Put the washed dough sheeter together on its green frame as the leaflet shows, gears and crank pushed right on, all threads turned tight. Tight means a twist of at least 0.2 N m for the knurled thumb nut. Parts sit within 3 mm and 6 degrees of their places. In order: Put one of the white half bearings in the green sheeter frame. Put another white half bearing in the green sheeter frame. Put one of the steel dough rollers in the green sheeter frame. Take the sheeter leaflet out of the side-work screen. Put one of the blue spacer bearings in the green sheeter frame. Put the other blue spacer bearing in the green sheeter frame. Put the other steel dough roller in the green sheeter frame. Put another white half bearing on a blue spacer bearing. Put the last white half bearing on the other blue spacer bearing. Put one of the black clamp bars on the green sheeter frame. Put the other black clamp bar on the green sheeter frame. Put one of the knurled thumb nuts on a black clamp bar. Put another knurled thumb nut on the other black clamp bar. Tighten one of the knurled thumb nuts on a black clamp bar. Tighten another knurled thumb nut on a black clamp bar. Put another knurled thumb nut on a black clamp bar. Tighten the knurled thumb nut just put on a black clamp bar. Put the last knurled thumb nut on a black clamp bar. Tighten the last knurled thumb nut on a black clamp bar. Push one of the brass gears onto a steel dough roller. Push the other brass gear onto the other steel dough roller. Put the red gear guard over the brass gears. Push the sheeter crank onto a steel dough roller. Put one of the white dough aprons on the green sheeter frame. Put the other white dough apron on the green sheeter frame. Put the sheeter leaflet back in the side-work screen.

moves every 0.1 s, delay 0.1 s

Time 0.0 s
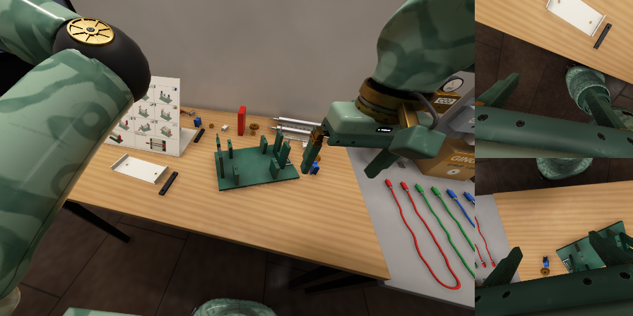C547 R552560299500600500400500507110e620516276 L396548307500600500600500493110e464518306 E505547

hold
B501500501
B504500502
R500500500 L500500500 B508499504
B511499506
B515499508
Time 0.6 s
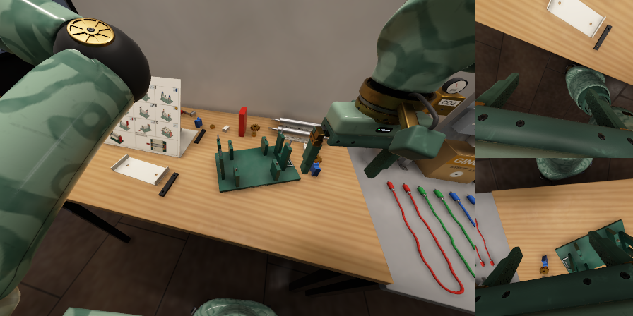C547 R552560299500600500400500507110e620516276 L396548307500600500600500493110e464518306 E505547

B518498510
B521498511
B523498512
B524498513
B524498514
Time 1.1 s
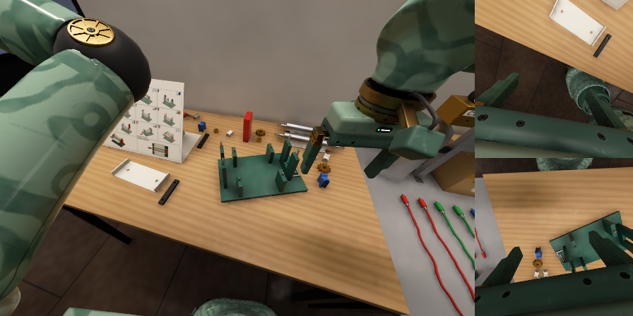C547 R552560299500600500400500507110e620516274 L396548307500600500600500493110e465518305 E505547

B524498513
B524498513
B523498512
B521499511
B518499510
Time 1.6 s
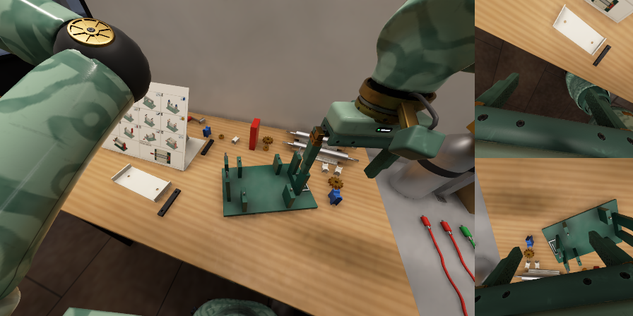C547 R552560299500600500400500507110e620516275 L396548307500600500600500493110e464518305 E505547

B515499508
B511499506
B507499504
hold
hold
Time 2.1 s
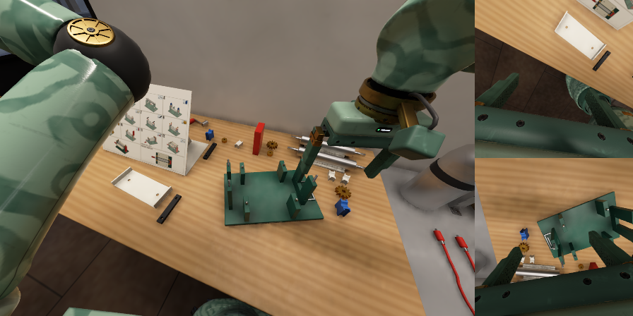C547 R552560299500600500400500507110e620516276 L396548307500600500600500493110e464518306 E505547

hold
hold
hold
R500501500 L500501500
R500508500e500507502 L500508500e499513505
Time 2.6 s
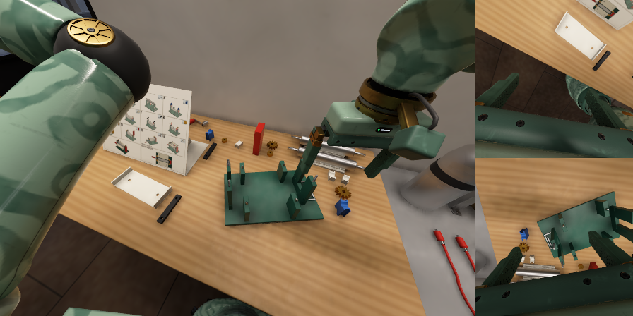C547 R552560299500600500400500507110e620516276 L396548307500600500600500493110e464518306 E505547

R500517500e501517505 L500517501e498524509
R500522501499500500500e502523507 L500523502499500500500e497529511
R500520501e502522507 L500520501e498525509
R500514498e502517505 L500514497e498519507
R500506497501500500500e501508502 L500505496501500500500e498509504
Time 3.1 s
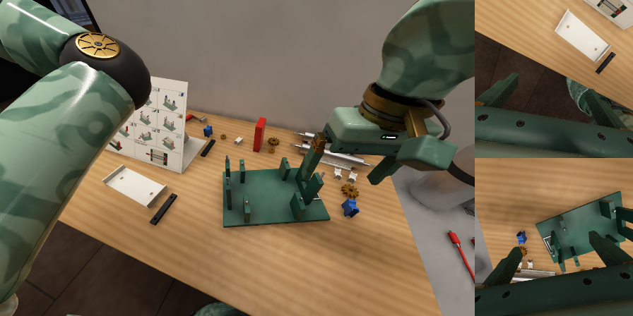C547 R552561295500600499400500507110e620517275 L396549304500600499600500493110e463521306 E505547

R500501498
hold
hold
hold
hold
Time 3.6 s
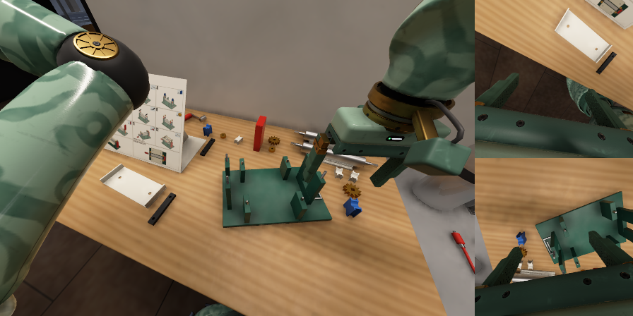C547 R552560294500600500400500507110e621516274 L396548302500600500600500493110e463521306 E505547

L499500499
L498498497500501501500
L496495496499501503500
L495492495499502504500e499503501
L494489493498503506500e497506502
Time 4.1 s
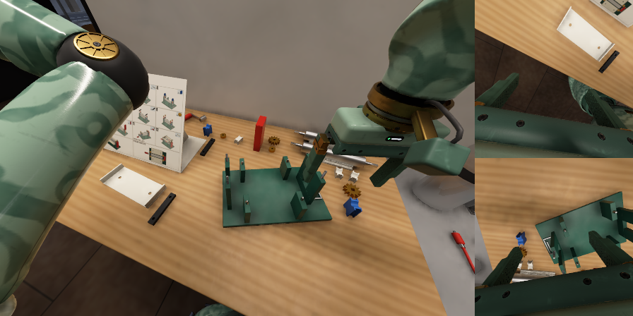C547 R552560294500600500400500507110e621516274 L395547301497600499600503492110e463521306 E505547

L492486491497504508500e497506502
L491483489496505509500e496505502
L491480488496506510500e496508503
L492477486495506512500e496510503
L493474485493506513500e496511503
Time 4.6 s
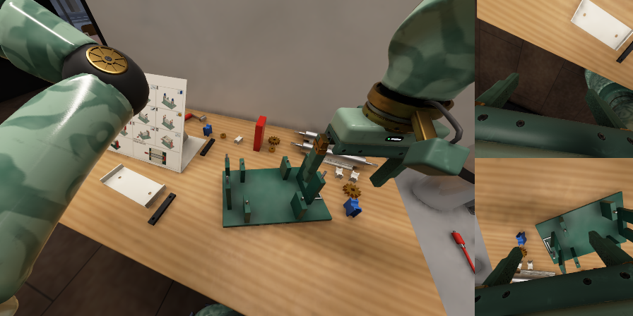C547 R552560294500600500400500507110e621516274 L390538296481598494597517482110e461523307 E505547

L495471484491507514500e497509502
L497468484489508515500e496512503
L501465483488508516500e495514503
L506463483486508516500e495515503
L511461483484508517500e494517503
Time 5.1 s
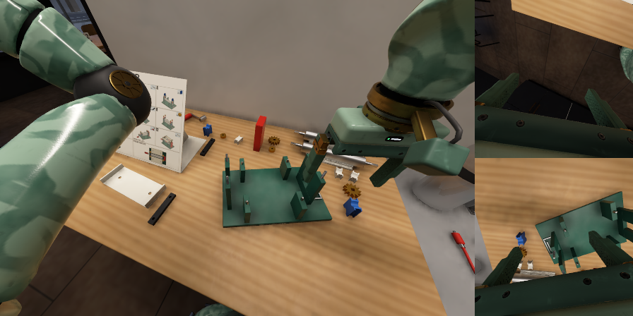C547 R552560294500600500400500507110e621516274 L389521288454587481586537464110e459529309 E505547

L516461485481508517500e494519503
L522461487479507518500e495519502
L529461489478507518500e496520501
L537463490476505518500e495521501
L543466493474504517500e494522501
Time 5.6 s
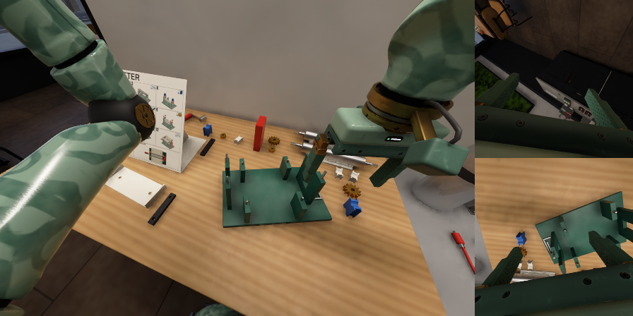C547 R552560294500600500400500507110e621516274 L401500281426557463565543438110e457539310 E505547

L548469497473503517500e492520500
L550467501472503517500e489513500
L550462505469503517500e485503501
L551458511466501516500e479493503
L552460516464497515500e476486503
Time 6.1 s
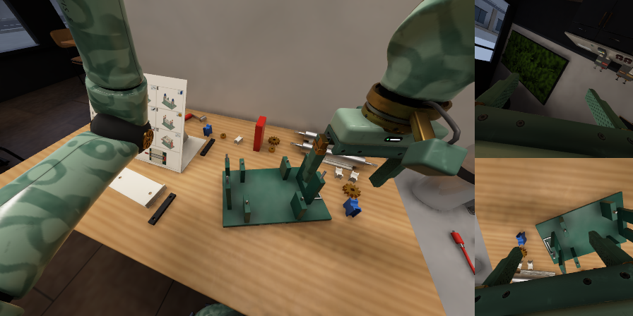C547 R552560294500600500400500507110e621516275 L428482282413507451549521416110e452546310 E505547

L552466519462490514500e473484501
L552474518461482512500e470483500
L549484516462472509500e465484498
L546494516465462507500e459485496
L542503516470453504500e454484492
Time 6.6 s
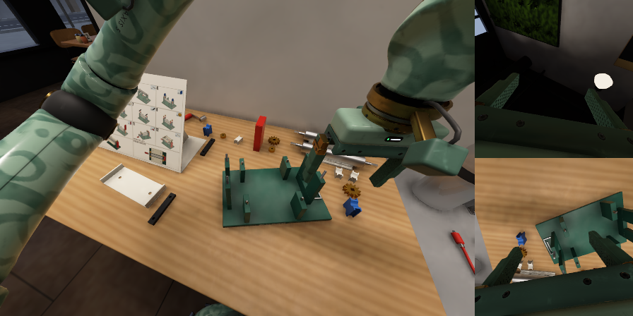C547 R552560294500600500400500507110e620516274 L455469292434454440573477436110e438539310 E505547

L543516508485443500500e456481490
L546528492509444500500e466477489
L545537483528455502500e481475491
L542540483536467505500e492474493
L537543489539474508500e495475493
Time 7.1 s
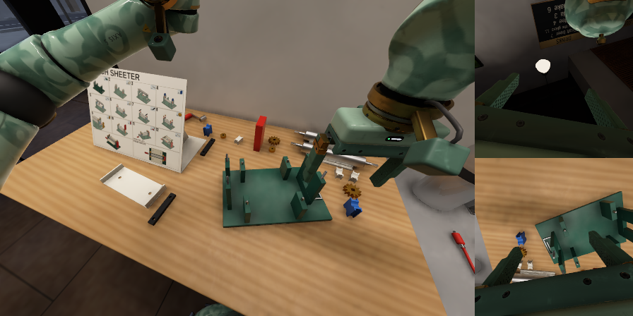C547 R552560294500600500400500507110e621516274 L479482292502460408595472514110e421528306 E505547

L529547496541478511500e495473492
L519549501542481513500e490471488
L508548505542484515500e487469485
L497546510541487517500e486467482
L487542517540489519500e484467478
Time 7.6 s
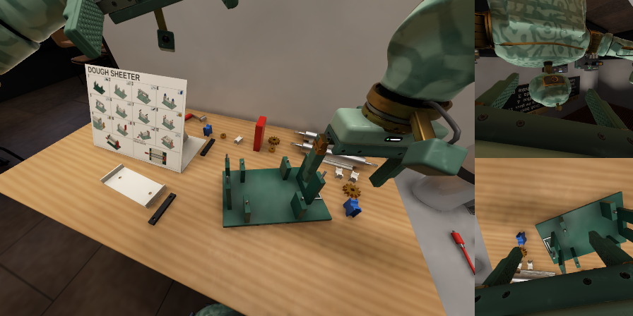C547 R552560294500600500400500507110e621516274 L489507292535535413593477528110e417515301 E505547

L478535523538490519500e484470477
L472527527536491518500e485474477
L469520529533493516500e486477477
L466513530530493516500
L465507529527493515500
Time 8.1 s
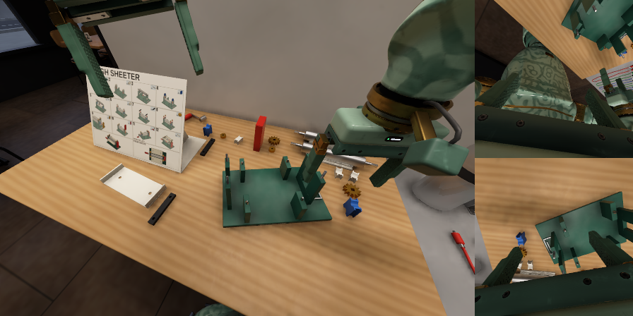C547 R552560294500600500400500507110e621516274 L476523306525588459594488533110e408500289 E505547

L465501527525494514500
L466497524522495513500
L469494521520496512500
L471493517517496511500
L474492514514496510500
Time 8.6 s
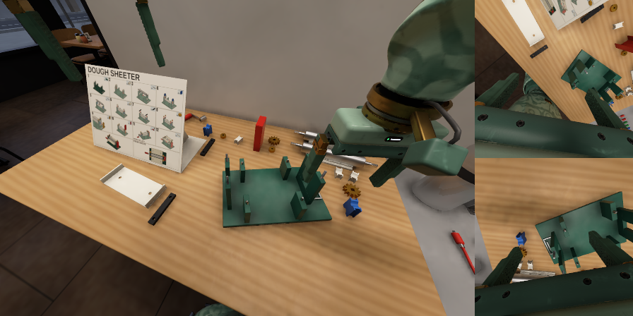C547 R552560294500600500400500507110e621516274 L459523318507600496592495539110e402493279 E505547

L478492512512497508500
L483493509510498506500
L487494506507498505500
L491495503505498504500
L496497501
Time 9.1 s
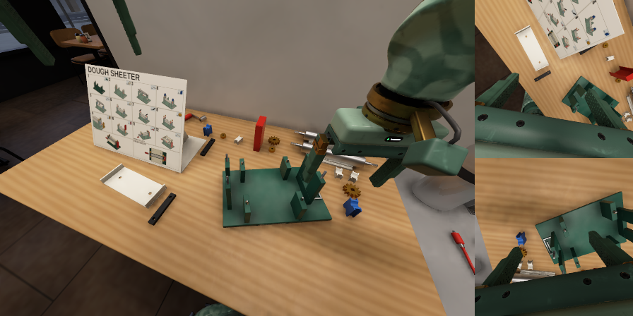C547 R552560294500600500400500507110e621516274 L448519325492598517590500544110e400490273 E505547

L499499500
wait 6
L500499499
hold
hold
R506500506501501500460 L504501508502498500500
R514500515502503499460 L508502519503496501500
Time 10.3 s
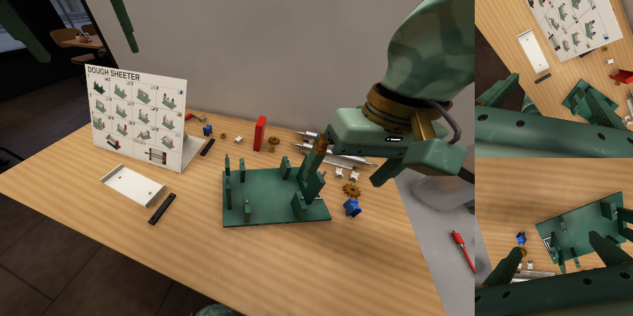C547 R552560294500600500400500507110e621516274 L447519325491598519590500544110e399490272 E505547

R524500526503504499460 L516505536506492502500
R531500533503505499463 L522506551509488503500
R536505538504506499500 L525507560511486503500
R538511540505507498500 L526508563512486502500e545509534
R538519541505507498500 L527508563513486502500
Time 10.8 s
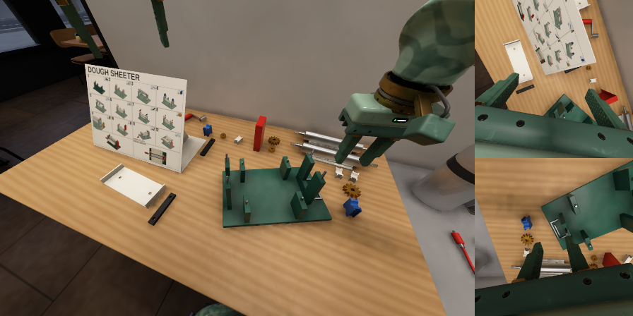C547 R564561308501600504401500514038e625518269 L455521346483595528581497558110e414489283 E505547

R537527541505507498500 L526508563514487501500
R538533540505507499500 L525506558514488501500
R536535538505506499500 L521505550512490501500
R531536533504505499500 L514503534509493501500
R525538526504504499500 L507501518
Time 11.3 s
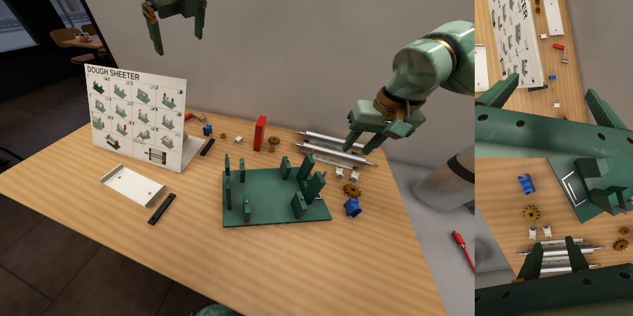C547 R583575330503599511404500527038e628525268 L468525377473587541566486574110e442497298 E505547

R515540516503503499500 L502499507503499500500
R507541508
R502534503
R500523501
R499511499
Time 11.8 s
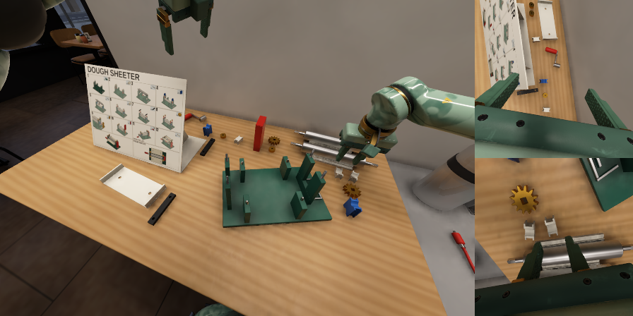C547 R591595338505599514405500531038e628535270 L470525382471585544564483575110e448499299 E505547

hold
hold
hold
R501506499501500501500
R502512498
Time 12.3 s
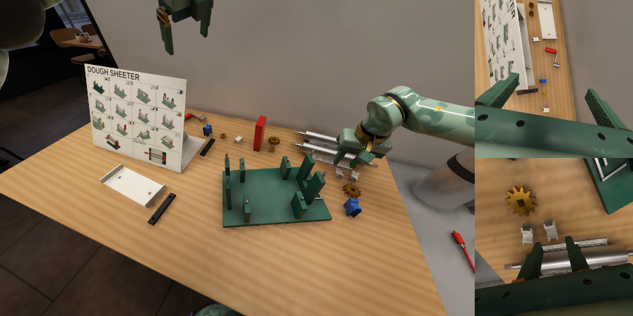C547 R591598338505599514405500531038e628536271 L470525382471585544564482575110e448499299 E505547

R502516499
R501517501
R500515502
R500511501
R500505500
